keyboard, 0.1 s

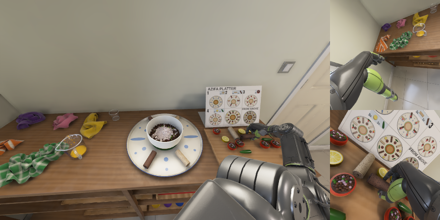R 553 569 473, -1 99 13, -7 -13 99, 18, tips 15 23 124, 15 68 125, 7 43 71, -10 40 63, -21 39 57. L -511 145 -161, 0 100 0, 64 0 -77, 96, tips 15 12 123, 21 -106 124, 4 -106 125, -13 -107 122, -28 -104 102. Base. Head -40 37. Camera 614, 0 60 80, 100 0 0

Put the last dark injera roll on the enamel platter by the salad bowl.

R> a10 r15 x15 little 0 1 -1
